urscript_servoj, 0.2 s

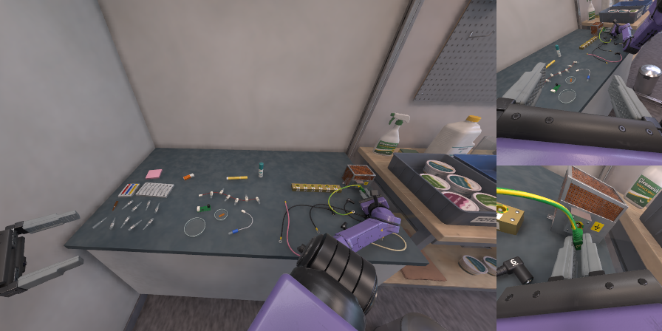R joints 7 28 -61 71 35 67 -133, 36 -888 45, 46 -86 -21, -66 -49 57, 13. L joints 125 37 45 91 48 -75 75, 506 32 328, -22 -96 -18, -91 27 -31, 94. Torso joints 776. Base. Camera 106 -66 658, 52 -61 -60, -76 -65 0
servoj([0.1279, 0.4938, -1.0731, 1.2397, 0.6190, 1.1710, -2.3188]) # right
rq_move(220) # right
servoj([2.1845, 0.6459, 0.7804, 1.5810, 0.8406, -1.3101, 1.3144]) # left
rq_move(0) # left
set_torso([0.776])
set_base([0.000, 0.000, 0.0000])

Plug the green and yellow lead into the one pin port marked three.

servoj([0.0927, 0.4908, -1.1035, 1.2701, 0.5821, 1.2057, -2.2972]) # right
rq_move(236) # right
servoj([2.1853, 0.6477, 0.7800, 1.5826, 0.8402, -1.3102, 1.3140]) # left
set_base([0.000, 0.000, -0.0004])
